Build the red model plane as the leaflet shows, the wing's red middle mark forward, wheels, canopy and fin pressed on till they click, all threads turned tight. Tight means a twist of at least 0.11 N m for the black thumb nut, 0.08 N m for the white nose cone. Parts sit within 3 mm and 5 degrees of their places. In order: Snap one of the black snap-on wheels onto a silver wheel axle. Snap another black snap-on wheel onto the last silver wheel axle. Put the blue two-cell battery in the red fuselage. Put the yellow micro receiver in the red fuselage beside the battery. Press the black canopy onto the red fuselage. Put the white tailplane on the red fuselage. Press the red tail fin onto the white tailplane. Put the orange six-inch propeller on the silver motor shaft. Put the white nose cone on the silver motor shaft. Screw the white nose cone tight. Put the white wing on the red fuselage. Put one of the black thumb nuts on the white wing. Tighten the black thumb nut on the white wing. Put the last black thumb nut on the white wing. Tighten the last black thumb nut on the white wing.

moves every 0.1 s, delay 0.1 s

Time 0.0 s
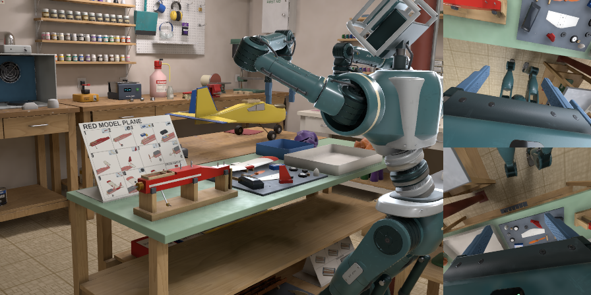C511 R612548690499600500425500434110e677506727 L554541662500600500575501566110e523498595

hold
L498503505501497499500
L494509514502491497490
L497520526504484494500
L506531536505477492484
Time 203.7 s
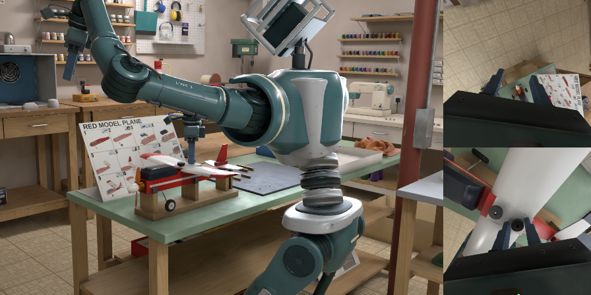C511 R476590642499600501484499599030e535540690 L402515559468594513483480597054e450513503

R500500500500441499500
R500500500501441499500
R500500500500441500500
R500500500500441500500
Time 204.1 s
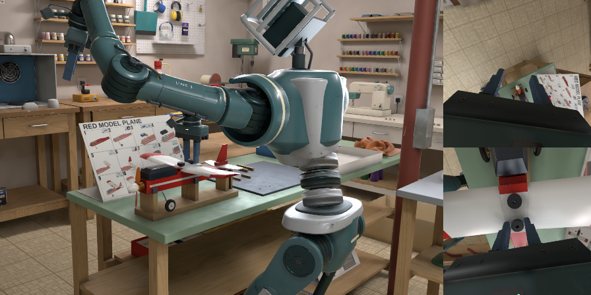C511 R476590642499600501413499549030e535539690 L402515558468594513483480597054e450513503

R500500500500441500500
R500500500500441499500
R500500500501441499500
R500499500500441500500
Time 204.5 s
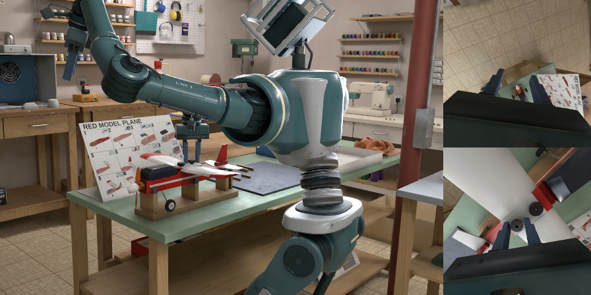C511 R476590642499600501407499462030e535538690 L402515558468594513483480597054e450513503

R500499500500441500500
R500500500500441500500
R500500500501441499500
R500500500501449499491
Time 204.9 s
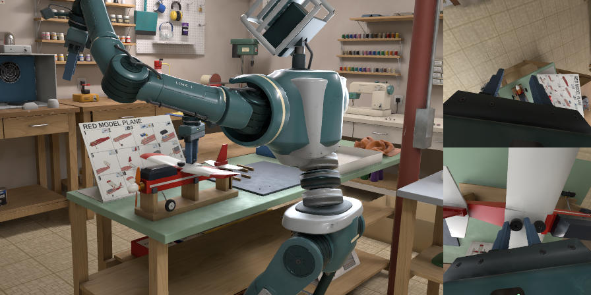C511 R476590642498600500461500408030e535537690 L402515559468594513483480597054e450513503

R500500500500491500500
R500501500499535500500
R500501500500556500500
R500501500500559500500
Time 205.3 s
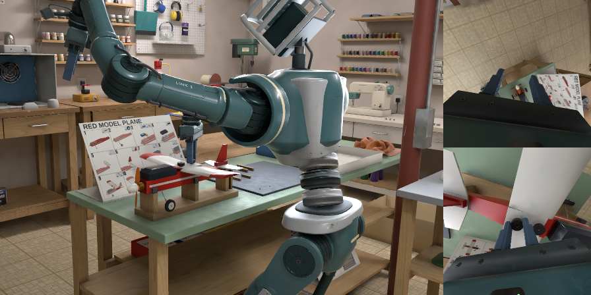C511 R476590642499600501466500406024e535537690 L402515558468594513483480597054e450513503

R500501500499560501496
R500501500500559501500e501499501
R500501500500559501500
R500500500499559501500
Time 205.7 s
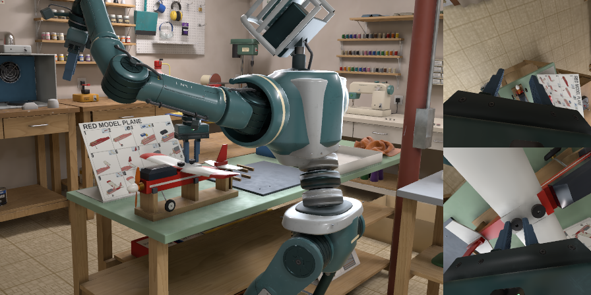C511 R476590642499600501405500468024e535537690 L402515558468594513483480597054e450513503

R500501500499559501500
R500501500500560501500
R499501500500560501500
R499501500500560501500
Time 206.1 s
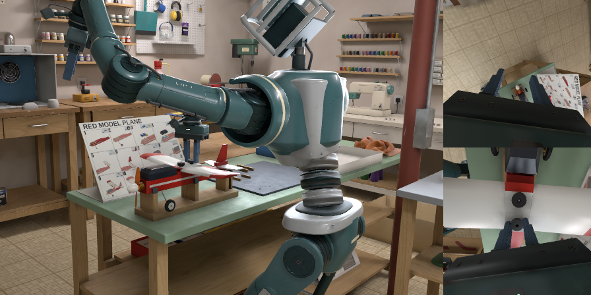C511 R476590642499600501416499554024e535538690 L402515558467594513483480597054e450513503

R499501500500559501500
R499500500500559501500
R499501500500560501500
R499501500501559501500
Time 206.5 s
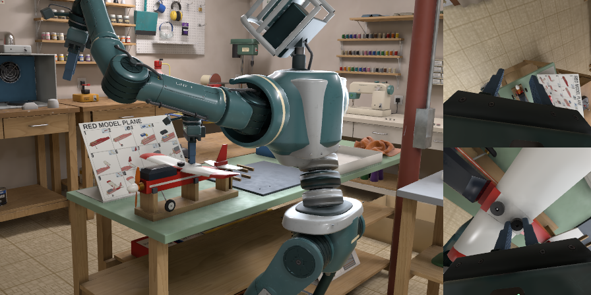C511 R476590642499600500490500599024e535540690 L402515559467594513483480597054e450513503

R500500500501560501500
R500500500500558501500
R500501500500559501500
R500500500500560501500
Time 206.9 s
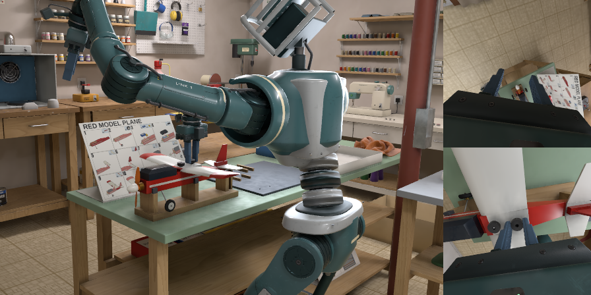C511 R476590642499600501571501570024e535541689 L402515558468594513483480597054e450513503

R500500500500560501500
R500500501499559501500e499501499
R500501501499558501500
R500501501500555501500
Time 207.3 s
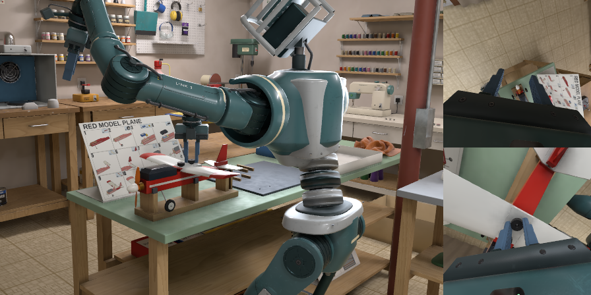C511 R476590642499600501600501498024e535543689 L402515558468594513483480597054e450513503

R500500500500534500500
R500501500500513500500
hold
hold
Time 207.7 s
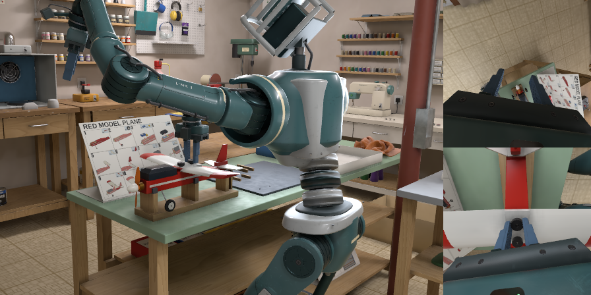C511 R476590642499600501585501448024e535544689 L402515559468594513483480597054e450513503

R500500500500474500510
R500500500500449500506
R500500500500442500500
R500500500500441500500
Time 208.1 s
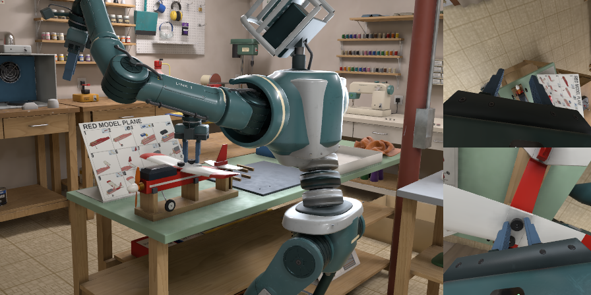C511 R476590642499600501598501482030e535543689 L402515559468594513483480597054e450513503

R499500500501442500500
R500500500501442500500
R500500500500441499500
R500500500500441499500
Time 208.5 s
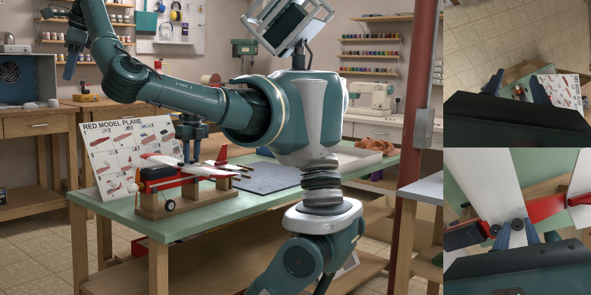C511 R476590642499600501567500574030e535541689 L402515558468594513483480597054e450513503

R500500500500441500500
R500500500500441500500
R500500500500442500500
R500500500500441500500
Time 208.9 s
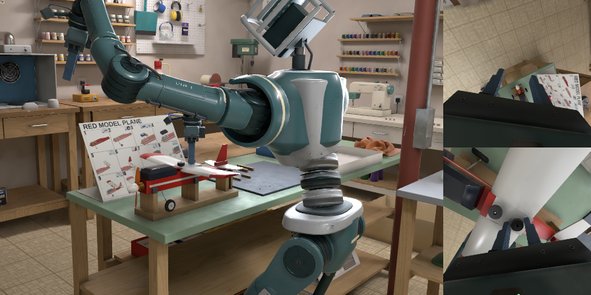C511 R476590642499600501495499600030e535540690 L402515558468594513483480597054e450513503

R500500500501441499500
R500500500501441499500
R500500500500442500500
R500500500500441500500
